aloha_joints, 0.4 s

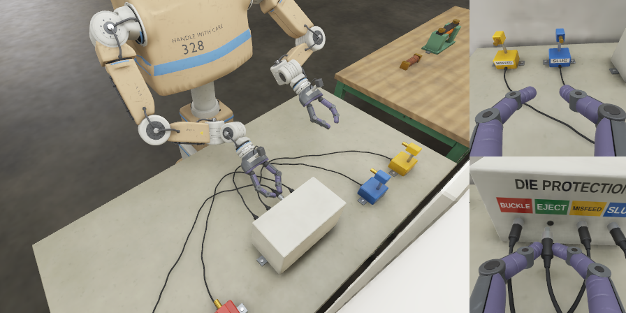R joints 35 8 -83 78 52 -54 126, 534 -86 64, 89 0 -45, 0 -100 0, 8, tips 0 -13 146, 0 11 146. L joints 37 37 -90 117 72 -60 111, 480 224 138, 91 0 -42, 0 -100 0, 27, tips 0 22 146, 0 -22 147. Torso joints 589. Base. Camera 847 -456 775, -54 38 -75, 62 79 -4
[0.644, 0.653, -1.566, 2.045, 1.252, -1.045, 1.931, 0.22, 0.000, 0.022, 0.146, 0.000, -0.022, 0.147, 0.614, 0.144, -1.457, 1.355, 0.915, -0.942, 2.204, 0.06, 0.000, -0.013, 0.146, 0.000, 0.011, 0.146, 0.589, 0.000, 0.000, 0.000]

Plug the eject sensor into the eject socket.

[0.644, 0.654, -1.567, 2.045, 1.251, -1.044, 1.932, 0.22, 0.000, 0.022, 0.146, 0.000, -0.022, 0.147, 0.606, 0.151, -1.438, 1.344, 0.876, -0.919, 2.230, 0.00, 0.000, 0.004, 0.137, 0.000, -0.016, 0.131, 0.589, 0.000, 0.000, 0.000]
